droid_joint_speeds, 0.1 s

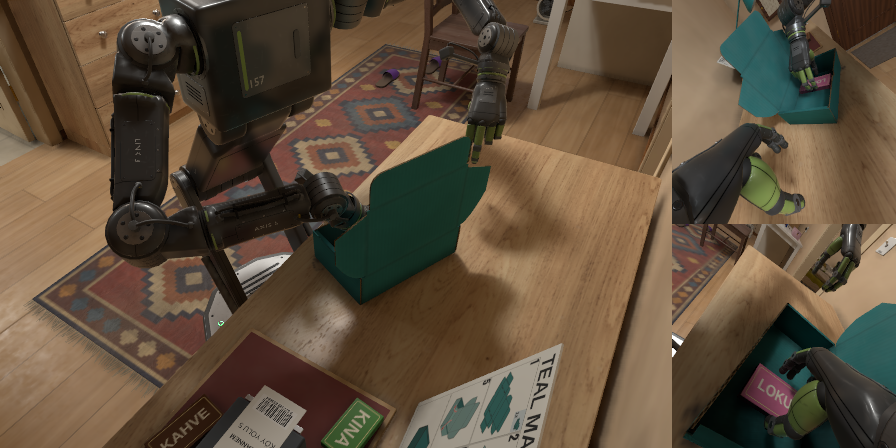R joints 52 32 -75 108 67 -57 -18, 387 6 38, 1 0 -100, 8 100 1, 62, tips 15 8 125, 24 85 125, 6 85 125, -10 41 64, -22 40 58. L joints 68 93 -82 121 106 -44 -38, 370 325 137, 1 -1 -100, -58 82 -1, 69, tips 15 -5 125, 24 -89 126, 7 -89 126, -10 -40 65, -21 -39 59. Torso joints 402. Base. Camera 919 -485 752, -59 46 -67, 63 78 -3

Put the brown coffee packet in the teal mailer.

[0.36, 0.20, 0.28, 0.43, 0.38, -0.40, 0.24, 0.35, 0.000, 0.000, 0.000, 0.000, 0.000, 0.000, 0.000, 0.000, 0.000, 0.000, 0.000, 0.000, 0.000, 0.000, 0.000, 0.00, 0.00, 0.00, 0.01, -0.01, 0.00, 0.01, 0.28, 0.000, 0.000, 0.000, 0.000, 0.000, 0.000, 0.000, 0.000, 0.000, 0.000, 0.000, 0.000, 0.000, 0.000, 0.000, 0.000, 0.000, 0.000, 0.00]
